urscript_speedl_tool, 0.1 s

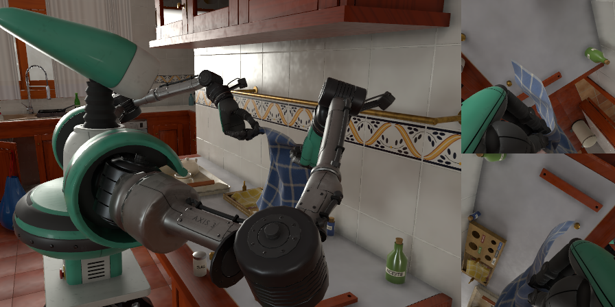R 173 188 834, -22 14 97, 14 98 -11, 0, tips 14 44 124, 21 50 126, 4 47 126, -13 47 122, -28 49 109. L 74 181 1033, 62 13 -78, -1 -99 -17, 0, tips 16 -47 123, 23 -53 127, 5 -44 124, -13 -47 122, -27 -49 109. Base. Camera 591, 0 23 97, 100 1 0

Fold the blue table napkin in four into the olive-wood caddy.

speedl(in_tool([-0.057, 0.140, 0.027, -0.12, 0.13, 0.25]), a=5) # right
rq_move(255) # right
set_thumb([0.000, 0.000, 0.000]) # right
set_index([0.000, 0.000, 0.000]) # right
set_middle([0.000, 0.000, 0.000]) # right
set_ring([0.000, 0.000, 0.000]) # right
set_little([0.000, 0.000, 0.000]) # right
speedl(in_tool([-0.045, -0.146, -0.002, 0.19, 0.05, -0.25]), a=5) # left
rq_move(255) # left
set_thumb([0.000, 0.000, 0.000]) # left
set_index([0.000, 0.000, 0.000]) # left
set_middle([0.000, 0.000, 0.000]) # left
set_ring([0.000, 0.000, 0.000]) # left
set_little([0.000, 0.000, 0.000]) # left
set_base([0.000, 0.000, 0.00])
